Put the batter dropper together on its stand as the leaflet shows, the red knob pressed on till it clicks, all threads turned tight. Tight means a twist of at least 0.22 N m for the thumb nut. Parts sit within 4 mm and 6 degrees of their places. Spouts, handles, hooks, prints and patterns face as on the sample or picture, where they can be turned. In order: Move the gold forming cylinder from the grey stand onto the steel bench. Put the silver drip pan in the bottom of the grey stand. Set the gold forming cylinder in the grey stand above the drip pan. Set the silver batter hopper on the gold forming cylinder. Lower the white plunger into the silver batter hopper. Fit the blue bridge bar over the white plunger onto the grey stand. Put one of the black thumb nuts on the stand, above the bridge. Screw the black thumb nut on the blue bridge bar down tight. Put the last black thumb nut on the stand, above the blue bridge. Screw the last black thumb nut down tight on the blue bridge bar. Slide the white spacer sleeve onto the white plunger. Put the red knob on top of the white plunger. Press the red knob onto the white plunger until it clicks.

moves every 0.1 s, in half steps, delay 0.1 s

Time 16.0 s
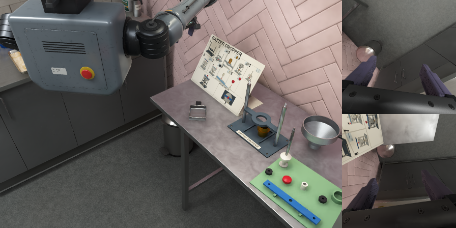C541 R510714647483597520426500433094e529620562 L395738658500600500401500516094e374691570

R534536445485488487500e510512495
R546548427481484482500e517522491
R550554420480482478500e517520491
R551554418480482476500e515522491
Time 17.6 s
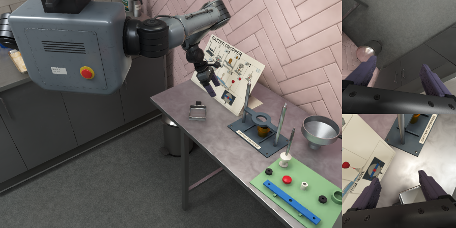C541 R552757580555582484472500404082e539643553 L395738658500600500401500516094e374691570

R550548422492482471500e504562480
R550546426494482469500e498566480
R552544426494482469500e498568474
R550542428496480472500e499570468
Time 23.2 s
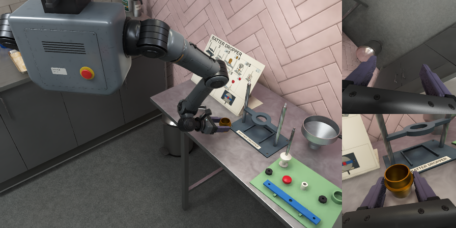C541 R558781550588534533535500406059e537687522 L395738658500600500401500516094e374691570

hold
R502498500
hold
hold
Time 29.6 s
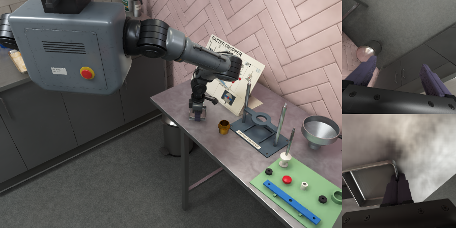C541 R525792571500600500488500401003e549676517 L395738657500600500401500516094e374691570

hold
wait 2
R500486500500498500500
R500470498500496500500
R509458491500484500500
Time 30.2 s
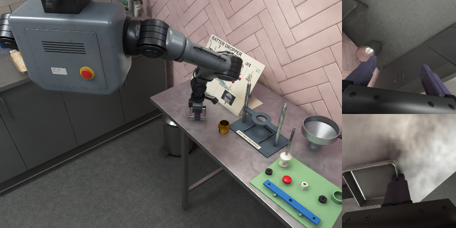C541 R525789571500600500490500401002e550674516 L395738657500600500401500516094e374691570

R516452477500470500500
R523456466500462500500
R527462462500462500500
R529468460500464500500
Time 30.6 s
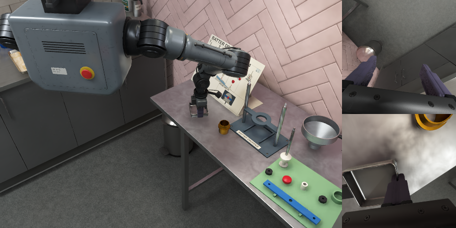C541 R530779564500600500516500401002e556666510 L395738657500600500401500516094e374691570

R531470458500462500500
R534474457500462500500
R536476457500464500500
R538480457500464502500
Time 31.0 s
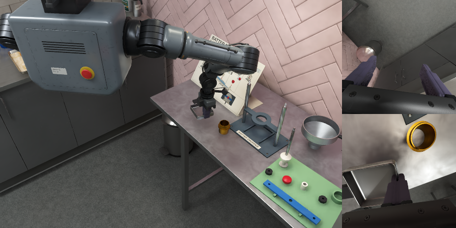C541 R537773555500600499543499410002e561657502 L395738657500600500401500516094e374691570

R540482457500462500500
R540484457502462500500
R540486457502464500500
R542490457500464500500
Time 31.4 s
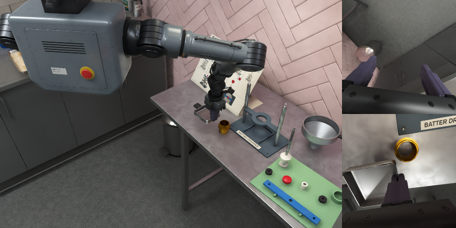C541 R546770545500600500567500426002e564649494 L395738657500600500401500516094e374691570

R542492457500462500500
R543496459500462500500
R545500459500464500500
R545504459500464502500
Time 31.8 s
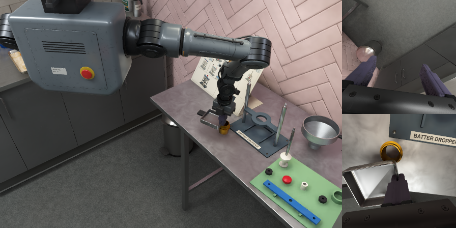C541 R555769536500600500585500448002e566643488 L395738657500600500401500516094e374691570

R547506462500462500500
R545512465502462500500
R547516468502462500500
R547522470500462500500
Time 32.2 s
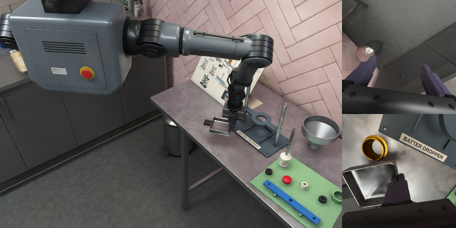C541 R565772528500600500597500474002e566640485 L395738657500600500401500516094e374691570

R546528472500462500500
R542532477500464500500
R542536479500464500500
R539540485500462500500
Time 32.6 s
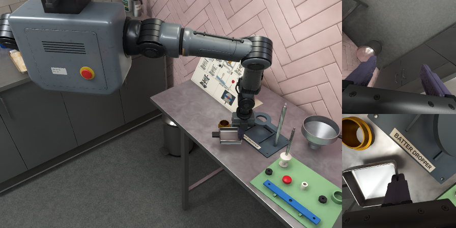C541 R575779522500600500600500502002e565644486 L395738657500600500401500516094e374691570

R537542489500464500500
R529538492500470500500
R520528496500478500500
R512514499500488500500
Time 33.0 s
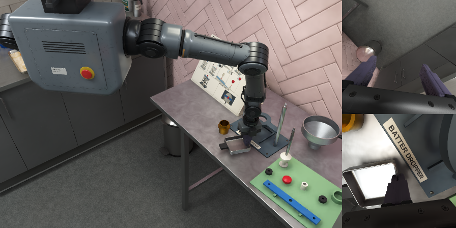C541 R581787521500600500597500525002e564651489 L395738657500600500401500516094e374691570

hold
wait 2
R500500500
R498502502
R498504502498500502500
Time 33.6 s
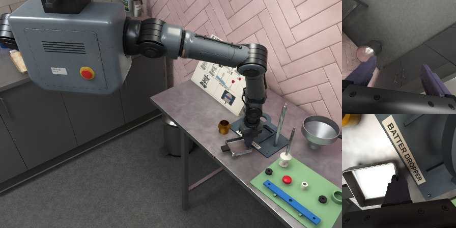C541 R582788521500600500596500527002e564652490 L395738657500600500401500516094e374691570

R498506500
R500508500
R500510498
R500510500
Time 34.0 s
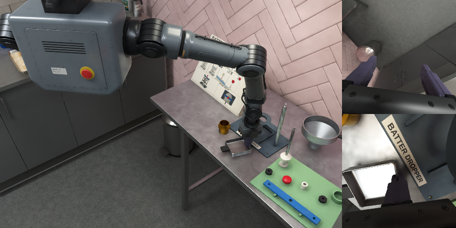C541 R582790521499600499596501527002e563654491 L395738657500600500401500516094e374691570

R500508500
R500506500
Re501500510
hold
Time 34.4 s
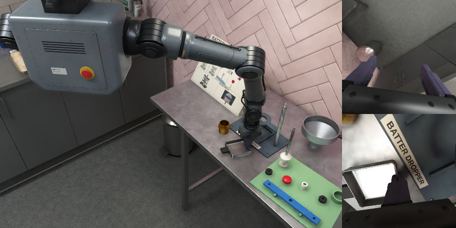C541 R582791521499600499596501527002e563655492 L395738657500600500401500516094e374691570

hold
hold
R500500500500500500510
R500500500500500500509
hold
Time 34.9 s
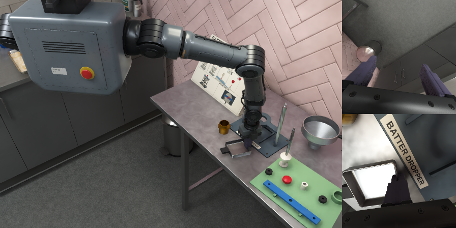C541 R582792521500600499596501527002e563654492 L395738657500600500401500516094e374691570

hold
hold
hold
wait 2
R500474500500500500540
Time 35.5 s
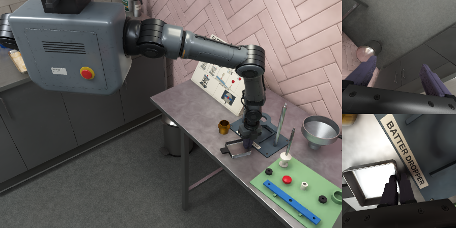C541 R582791521499600499596501527011e563654492 L395738657500600500401500516094e374691570

R498450500502502500540
R494454500506516500540
R480472498510528503540
R472482496514534503530
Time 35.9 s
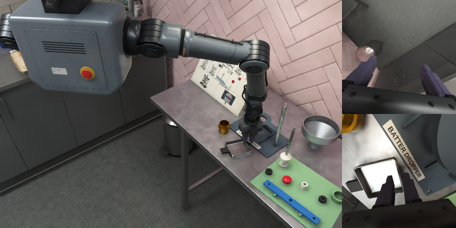C541 R580783521499600503599501516037e565646487 L395738658500600500401500516094e374691570

R472486496514536501500
R470490494514536499500
R468494493514536499500
R468494493514536499500
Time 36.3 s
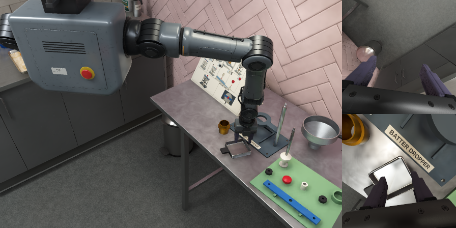C541 R573780520501599514599500488053e566641483 L395738657500600500401500516094e374691570

R470494494514534497500
R470496494514534495500
R468498493514536495500
R470496494514536495500
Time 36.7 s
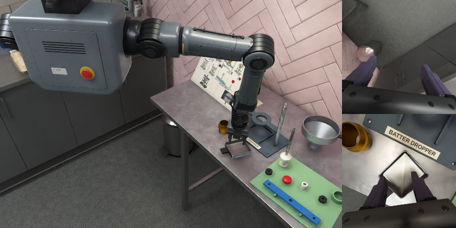C541 R566779518510597523593500462053e566639481 L395738657500600500401500516094e374691570

R472496494512536495500
R473498490511534493500
R473498492511534491500
R471498492511536491500
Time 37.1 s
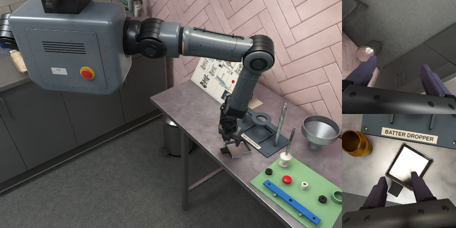C541 R560778516522594527579500439053e565640480 L395738657500600500401500516094e374691570

R471498492511536491500
R473500490511534491500
R473500490509534489500
R473500490507536489500
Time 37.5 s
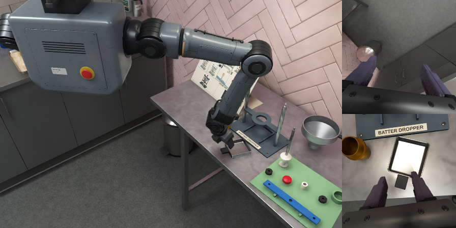C541 R554778514536589527560500420053e564646481 L395738657500600500401500516094e374691570

R471500490507536489500
R473500488507534487500
R473502486505534486500
R479504490505528488500
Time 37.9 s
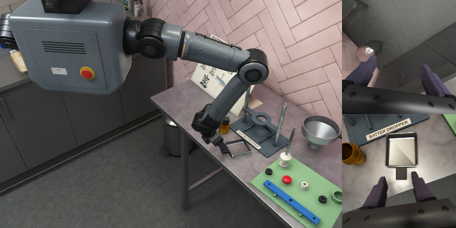C541 R548778511550584519536500407053e562655483 L395738657500600500401500516094e374691570

R486506495503520492500
R494504496500512496500
hold
hold
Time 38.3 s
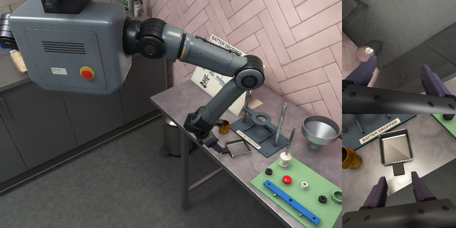C541 R546779511555582515526500404053e561659483 L395738658500600500401500516094e374691570

R512514503
R522530506
R529542508
R531546509
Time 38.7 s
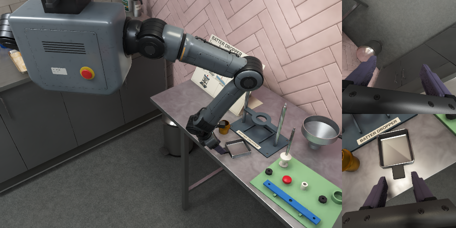C541 R550785512555582515526500404053e560662484 L395738657500600500401500516094e374691570

R526536506
R516522503
R508510501
R502504500
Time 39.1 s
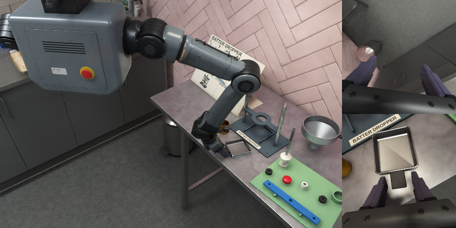C541 R554790513555582515526500404053e559665484 L395738658500600500401500516094e374691570

hold
R500500500500500500460
R500498500500500500460
R500498500500500500460
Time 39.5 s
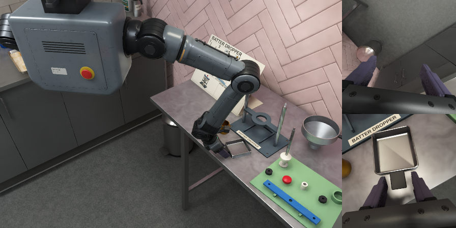C541 R554790513555582515526500404049e559665484 L395738657500600500401500516094e374691570

R500500500500500500460
R500500500500500500466
hold
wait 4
R500488500
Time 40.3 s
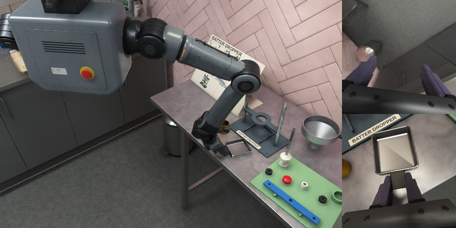C541 R554790513555582515526500404030e559665484 L395738657500600500401500516094e374691570

R502474502
R519462514500494498500
R536458525500488498500
R557464539500480500500
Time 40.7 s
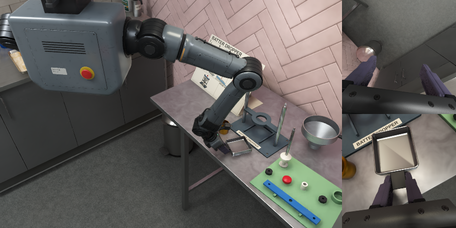C541 R557784515555582517529500404030e562657483 L395738657500600500401500516094e374691570

R570476548500474500500
R580492550500470500500
R578506548502470500500
R565516537502474498500
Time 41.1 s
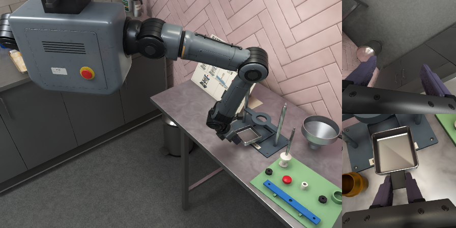C541 R572781525550582527548500412030e564651483 L395738657500600500401500516094e374691570

R546520524500480498500
R523512512
R508502505500498500500
hold
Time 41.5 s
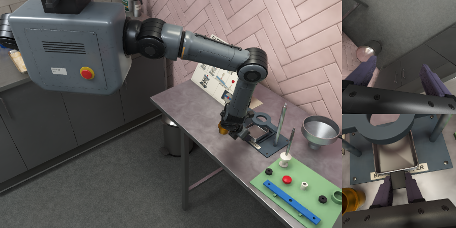C541 R581784529547582533558500419030e563653484 L395738657500600500401500516094e374691570

hold
R500502500
R502504502
R504504504
R506504506500500500500
